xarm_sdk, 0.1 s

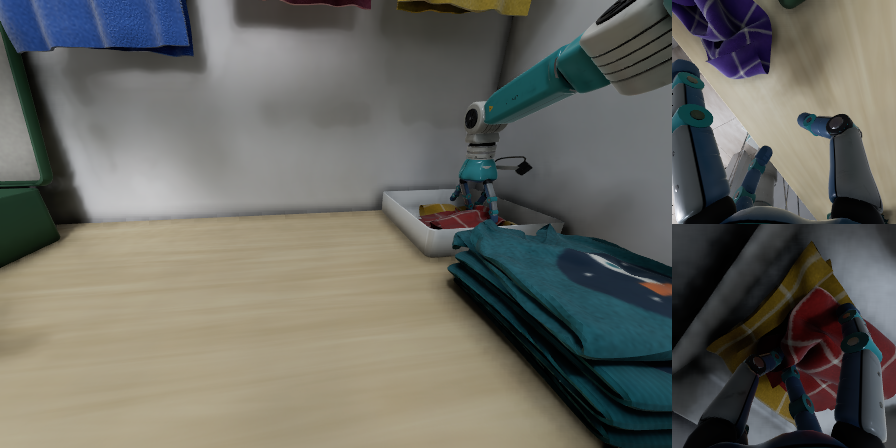R 546 -604 838, -2 -7 -100, 29 95 -7, 0, tips 0 -8 126, 75 0 122, 0 3 127, -84 0 118. L 443 291 970, 1 0 -100, 100 0 1, 44, tips 0 29 123, 96 0 108, 0 -28 123, -96 0 108. Base. Head -25 22. Camera 162 -39 1033, 84 -39 -38, -42 -91 0
right.set_servo_cartesian([545.5, -603.8, 838.1, -176.0, 0.1, 163.0])
right.set_gripper_position(0)
right.move_thumb(0.0, -8.2, 126.1)
right.move_index(75.2, 0.0, 122.0)
right.move_middle(0.0, 3.3, 126.8)
right.move_ring(-84.3, 0.0, 118.0)
left.set_servo_cartesian([443.2, 291.0, 970.5, 179.7, 0.0, 90.2])
left.set_gripper_position(294)
left.move_thumb(0.0, 28.7, 123.4)
left.move_index(96.5, 0.0, 108.1)
left.move_middle(0.0, -28.4, 123.1)
left.move_ring(-96.3, 0.0, 108.1)
base.move(0.0, 0.0, 0.0)
head.move(-25.0, 22.1)

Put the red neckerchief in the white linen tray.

right.set_servo_cartesian([545.2, -603.7, 838.1, -176.0, 0.1, 163.0])
right.move_thumb(0.0, 26.3, 98.1)
right.move_index(75.7, 0.0, 122.2)
right.move_middle(0.0, -43.0, 83.4)
right.move_ring(-85.3, 0.0, 117.6)
left.set_servo_cartesian([443.1, 291.4, 970.8, 179.7, 0.0, 90.2])
left.set_gripper_position(297)
left.move_index(96.6, 0.0, 108.1)
left.move_middle(0.0, -28.7, 123.1)
left.move_ring(-95.8, 0.0, 108.6)
head.move(-24.8, 22.1)
